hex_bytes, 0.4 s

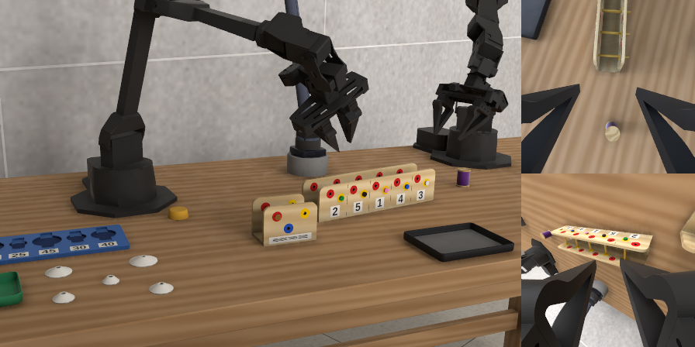R 149 244 1136, 29 83 48, -76 50 -42, 28. L 414 270 1355, -42 87 -26, -52 1 86, 66. Camera 404, 0 26 97, 100 -1 0

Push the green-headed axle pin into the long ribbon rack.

done
